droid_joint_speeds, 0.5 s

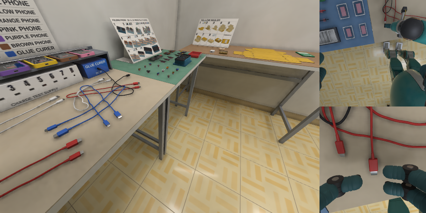R joints 91 -8 -76 52 80 -83 168, 386 205 50, -1 0 -100, 0 -100 0, 24, tips 0 -21 129, 12 20 131, -12 20 131. L joints -3 145 30 86 -36 101 -69, 346 331 490, 0 0 -100, 0 -100 0, 126, tips 0 75 145, 12 -74 147, -12 -74 147. Torso joints 486. Base. Head -46 39. Camera 168 -61 254, 54 -56 -63, -72 -70 0

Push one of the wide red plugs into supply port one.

[-0.13, -0.15, -0.07, -0.34, -0.07, 0.15, -0.31, 0.80, 0.000, 0.000, 0.000, 0.000, 0.000, 0.000, 0.000, 0.000, 0.000, 0.00, 0.00, 0.00, 0.00, 0.00, 0.00, 0.00, 0.00, 0.000, 0.000, 0.000, 0.000, 0.000, 0.000, 0.000, 0.000, 0.000, 0.000, 0.000, 0.000, 0.000, 0.00, 0.00]
